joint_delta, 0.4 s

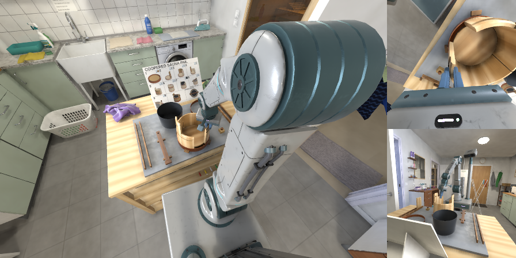R joints 2 -2 -9 139 -14 31 41, 390 -88 1027, 19 -16 -97, 63 77 0, 9. Torso joints 542. Base. Head -18 51. Camera -4 126 1548, 60 -20 -78, -31 -95 0

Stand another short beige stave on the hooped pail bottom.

R502534499521486444518491 B500500500
